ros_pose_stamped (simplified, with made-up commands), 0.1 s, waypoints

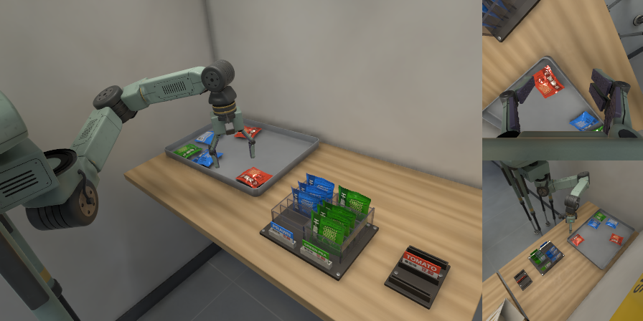R 658 -96 963, 0 -5 -100, -80 60 -3, 96. Base. Camera 156 -702 1438, 56 64 -53, 70 -71 -12
pose: {position: {x: 0.6584, y: -0.0961, z: 0.9634}, orientation: {x: 0.449, y: -0.893, z: 0.022, w: 0.012}}
gripper: {position: 0.0958}
base: {forward: 0.0000, left: 0.0000, turn_left: 0.000}

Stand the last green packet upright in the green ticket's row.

pose: {position: {x: 0.6673, y: 0.0095, z: 0.9605}, orientation: {x: 0.321, y: -0.947, z: 0.014, w: 0.006}}
